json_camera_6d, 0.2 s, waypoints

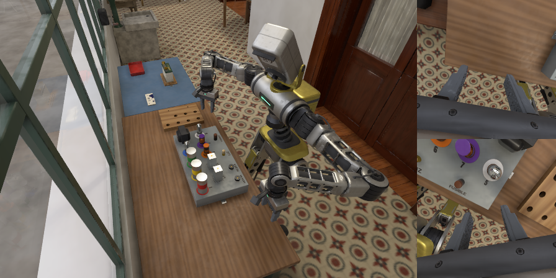R -5 -163 1330, 2 73 69, -88 -32 36, 46. L 221 260 904, 1 73 68, -33 -64 69, 60. Base. Camera 1020, -2 -73 -69
{"right": {"position": [-0.005, -0.163, 1.330], "rotation": [-0.481, 0.609, -0.631, -0.877, -0.317, 0.362], "gripper": 0.046}, "left": {"position": [0.221, 0.260, 0.904], "rotation": [-0.946, 0.232, -0.228, -0.325, -0.643, 0.693], "gripper": 0.060}, "base": [0.000, 0.000, 0.000]}

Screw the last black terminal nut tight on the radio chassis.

{"done": true}
